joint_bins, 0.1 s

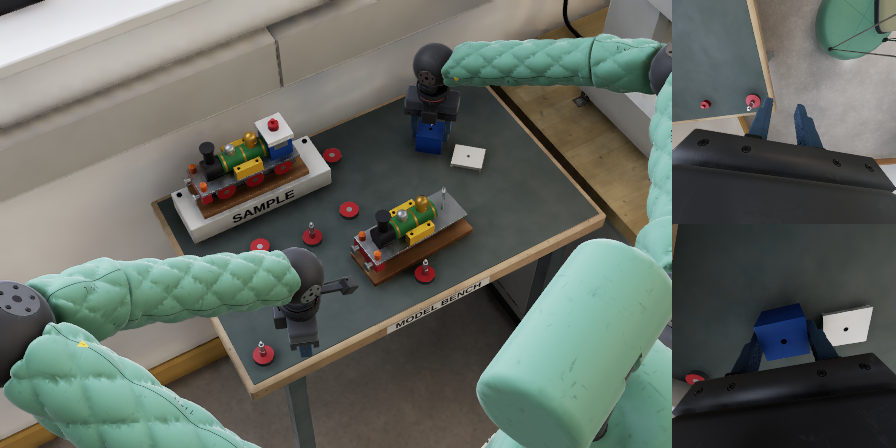R joints 83 61 -106 82 -91 67 77, 812 -572 39, 0 -1 -100, -83 -56 0, 57. L joints 115 21 -131 127 92 -52 151, 555 11 172, 1 0 -100, -82 58 -1, 31. Torso joints 804. Base. Camera -73 438 1552, 45 -37 -81, -67 -74 -4

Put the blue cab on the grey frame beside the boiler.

129 129 129 129 128 130 128 109 128 128 128 128 128 128 128 71 128 128 128 128
